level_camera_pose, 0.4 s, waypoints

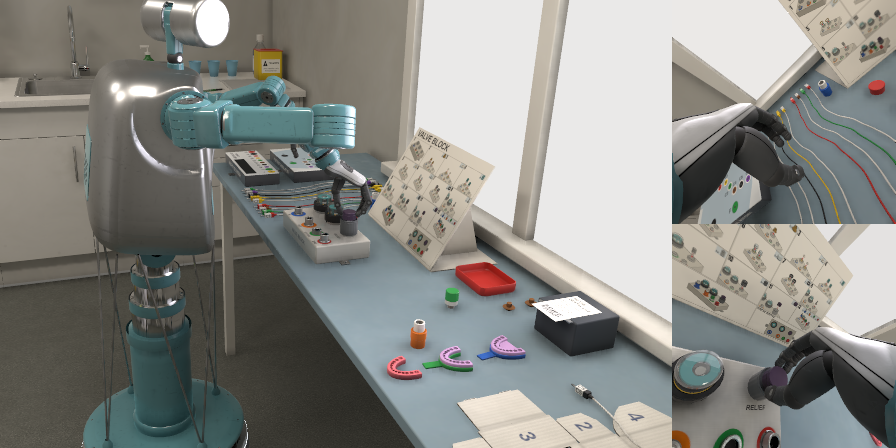R 56 598 1655, 0 100 -1, 99 0 -11, 31, tips 17 22 124, 24 68 125, 8 69 125. L -77 563 2070, 0 100 0, -93 -1 -37, 42, tips 15 -18 124, 24 -75 125, 6 -75 125. Base. Camera 716, 1 36 93, 100 -3 0
R514650664500600499599500489031t500500500i500500500m500500500 L481641767500600500407499463042t500500500i500500500m500500500 B500500500

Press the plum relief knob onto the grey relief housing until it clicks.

R517640660500600500599500489046t499494500i500508500m500507500 L505646759500600500407500463036t500497500i500503500m500502500
